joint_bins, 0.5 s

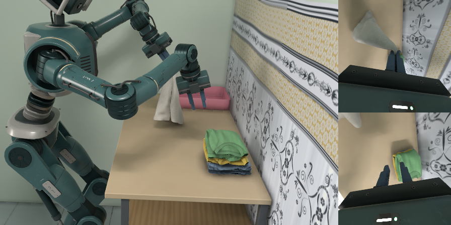R joints 79 43 -63 97 -103 89 -40, 546 -180 204, 31 20 -93, 95 -4 31, 29. L joints 120 22 -96 114 79 -84 -14, 454 21 297, 62 -3 -79, 74 -30 60, 2. Torso joints 340. Base. Camera 341 -1385 646, 8 93 -37, 100 -6 6

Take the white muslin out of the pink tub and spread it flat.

128 128 128 128 128 128 128 67 148 112 153 102 158 106 115 10 128 128 128 128
